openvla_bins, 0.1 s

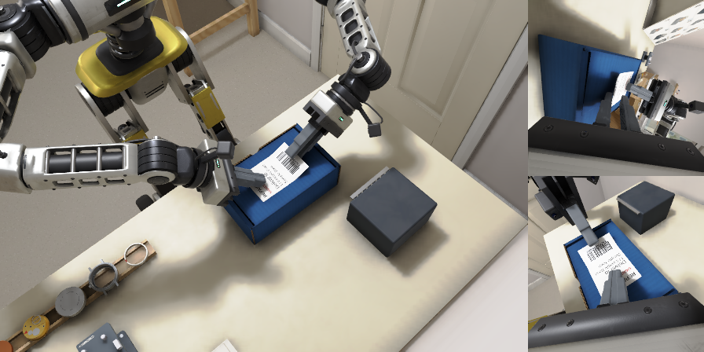R -12 8 849, 77 15 62, 26 82 -51, 0. L 61 -46 869, -66 73 20, -45 -17 -88, 15. Camera 1682, -6 -51 -86

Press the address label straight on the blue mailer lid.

128 128 128 128 128 128 0 129 127 128 128 128 128 35
